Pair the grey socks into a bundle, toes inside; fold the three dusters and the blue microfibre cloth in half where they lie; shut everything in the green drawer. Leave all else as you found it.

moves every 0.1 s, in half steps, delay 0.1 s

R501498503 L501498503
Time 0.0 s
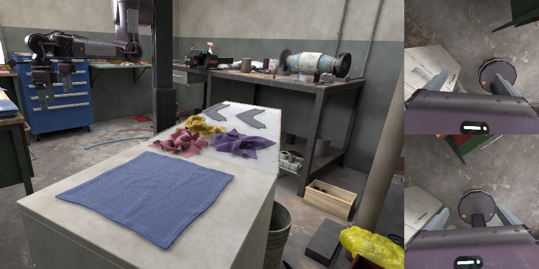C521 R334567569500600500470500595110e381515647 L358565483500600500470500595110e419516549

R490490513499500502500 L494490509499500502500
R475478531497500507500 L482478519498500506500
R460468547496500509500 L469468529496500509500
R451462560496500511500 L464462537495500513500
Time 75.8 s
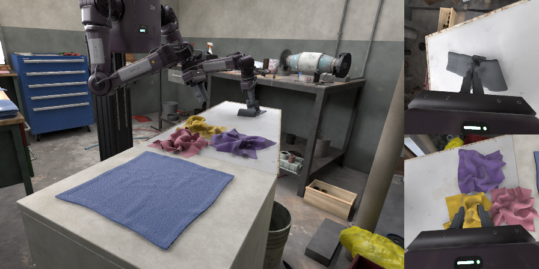C521 R504561507543588479456500410033e400547508 L571577588532593518450533420005e484538625

L484506481516494493500
L486508482516494493500
L485510483516494493500
L486512486516494493500
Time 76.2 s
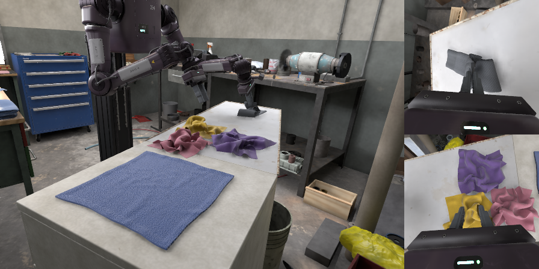C521 R504561507543588479456500410033e400547508 L568579584536588531456546423005e487536627

L488514487516496493500
L487518489516496493500
L491518490516494493500
L494518493516496493500
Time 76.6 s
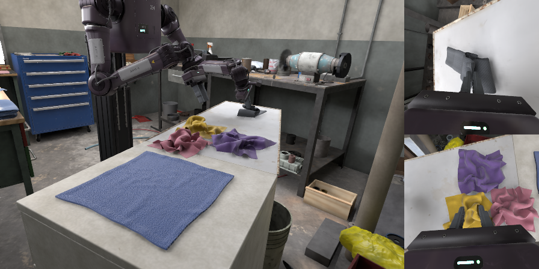C521 R504561507543588479456500410033e400547508 L565583581540580544462558428005e492533625

L495510496510498495500
hold
hold
hold
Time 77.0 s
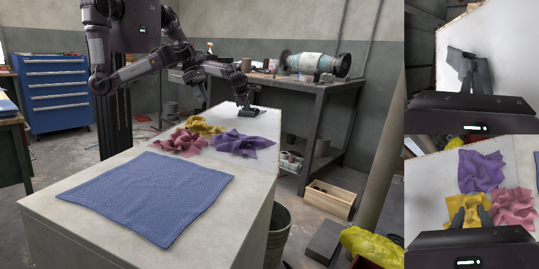C521 R504561507543588479456500410033e400547508 L565585580541576550465564431005e494532624

L497498501500500500522
hold
L498498499
hold
hold
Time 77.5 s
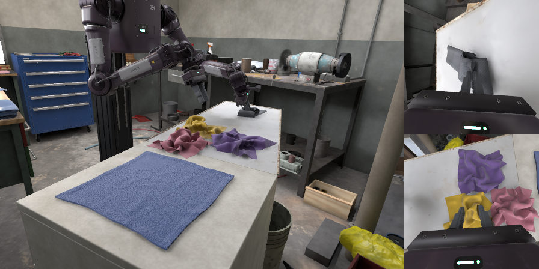C521 R504561507543588479456500410033e400547508 L565585580541576550465564431010e494532624

hold
hold
hold
L496498499
L497496497
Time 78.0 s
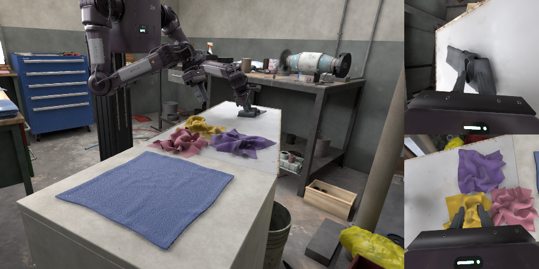C521 R504561507543588479456500410033e400547508 L565585580541576550465564431027e494532624

L495496496
L492494493
L489492485499500497500
L483490476497502497500
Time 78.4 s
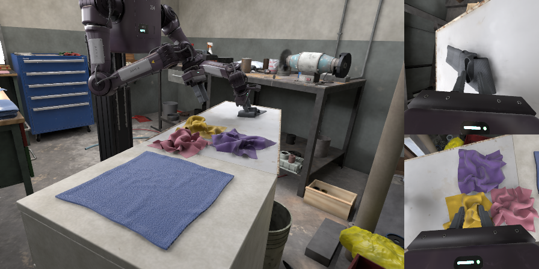C521 R504561507543588479456500410033e400547508 L564584579541576550465564431027e494532624

L481486473
L482484476499500497500
L486482482499500497500
L493480491492504499500
